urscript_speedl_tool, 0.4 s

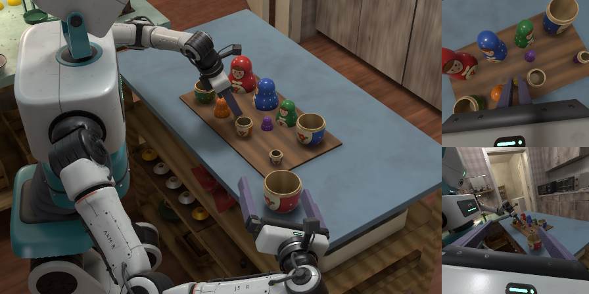R 79 933 949, -15 7 99, 91 39 11, 128. L 8 1162 1517, 36 92 12, 31 0 -95, 13. Camera 1214, -2 65 76, 100 3 0

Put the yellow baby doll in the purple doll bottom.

speedl(in_tool([0.000, 0.000, 0.000, 0.00, 0.00, 0.00]), a=5) # right
rq_move(0) # right
speedl(in_tool([0.025, 0.004, -0.058, -0.01, 0.01, 0.04]), a=5) # left
rq_move(254) # left
